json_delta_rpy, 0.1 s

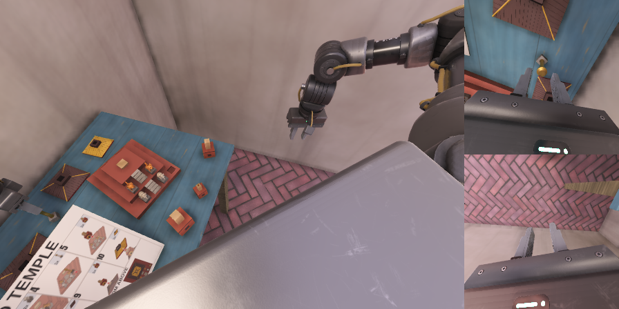R 400 -447 124, 0 0 -100, 45 89 0, 31. L 554 423 110, -1 0 -100, 70 71 0, 38. Base. Camera 110 -31 716, 47 -24 -85, -46 -89 0

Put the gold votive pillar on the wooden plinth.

{"left": {"position": {"x": 0.0, "y": 0.0, "z": -7.7}, "rotation": {"roll": -0.1, "pitch": -0.2, "yaw": 0.0}}}
